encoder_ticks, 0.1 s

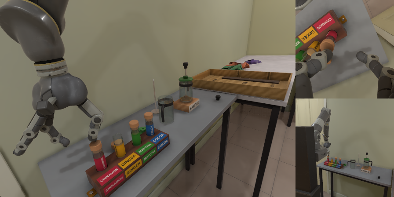R joints -1 48 19 99 -42 43 -16, 617 141 160, 5 -5 -100, 72 69 0, 49, tips 0 -38 176, 30 125 157, 0 35 178, -30 125 157. Torso joints 931. Base. Camera 250 297 382, 56 -75 -36, -82 -56 -10
2035,2595,2267,3172,1574,2532,1868,49,0,-38,176,30,125,157,0,35,178,-30,125,157,931,0,0,2048

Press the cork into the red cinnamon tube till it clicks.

2029,2612,2261,3165,1572,2519,1875,50,0,-38,176,30,124,157,0,35,178,-30,124,157,931,0,0,2048
